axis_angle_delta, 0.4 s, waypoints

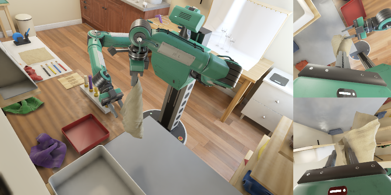R 650 126 1071, 12 93 -34, -99 13 1, 39. L 624 165 1274, 1 -1 -100, -63 -77 1, 2. Base. Camera 1036 571 1727, -58 -46 -67, -71 69 14

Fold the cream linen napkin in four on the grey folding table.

right position: 0.0 0.0 0.0
left position: 0.0 0.0 0.0; rotation: 0.56 0.01 -0.83 0.1; gripper: 0.0
base: 0.0 0.0 0.0
